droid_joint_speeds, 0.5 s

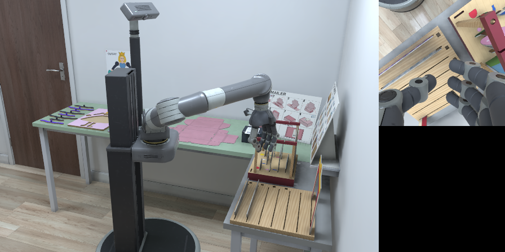R joints 74 67 103 98 -105 114 -48, 575 -170 231, 9 2 -100, 78 62 9, 17, tips 0 -21 176, 30 20 178, 0 20 178, -30 19 178. Torso joints 647. Base. Camera 389 -1636 858, -9 93 -35, 100 10 0

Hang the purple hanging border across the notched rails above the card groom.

[0.22, 0.15, 0.05, 0.23, -0.10, -0.11, 0.74, 0.88, 0.000, 0.000, 0.000, 0.000, 0.000, 0.000, 0.000, 0.000, 0.000, 0.000, 0.000, 0.000, -0.001, 0.000, 0.000, 0.000]
